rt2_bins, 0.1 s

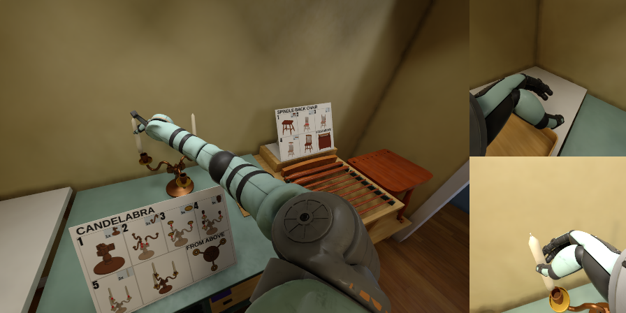R 773 -382 325, 75 43 -49, 48 -88 -4, 11, tips 13 27 104, 21 50 105, 5 51 105. L 541 242 343, 33 -72 -61, -91 -42 1, 41, tips 13 -12 104, 20 -66 105, 5 -66 105. Base. Head -54 35. Camera 74 -71 706, 45 -66 -60, -81 -59 4

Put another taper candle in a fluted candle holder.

0 128 128 128 128 131 128 255 128 128 128 128 128 128 128 128 128 128 128 128 128 128 128 124 128 128 128 128 128 128 128 128 128 128 128 128 128 128
